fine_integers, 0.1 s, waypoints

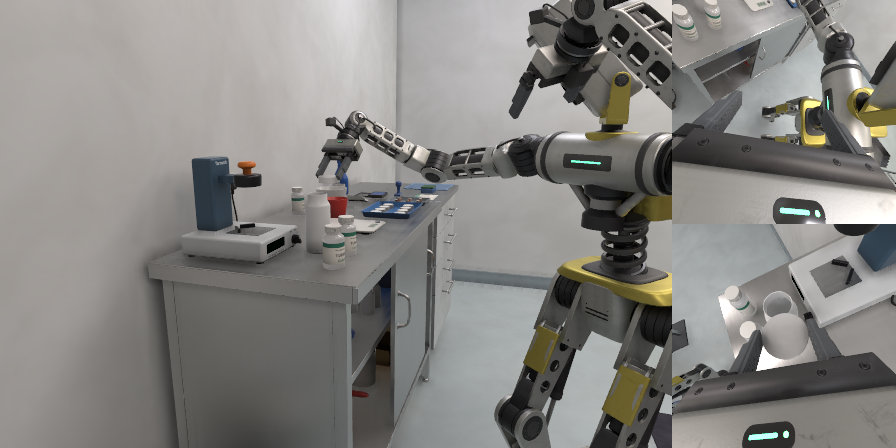R 501 -532 1113, 61 38 -70, 53 -85 0, 61. L 311 57 1289, -27 -70 -66, -96 15 23, 110. Camera 1023 721 1257, -39 -90 -21, -92 40 -2
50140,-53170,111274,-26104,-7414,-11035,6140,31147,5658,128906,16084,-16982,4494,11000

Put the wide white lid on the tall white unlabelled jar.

50181,-52736,111336,-25926,-7648,-10991,4804,31148,5648,128906,16084,-16980,4494,11000
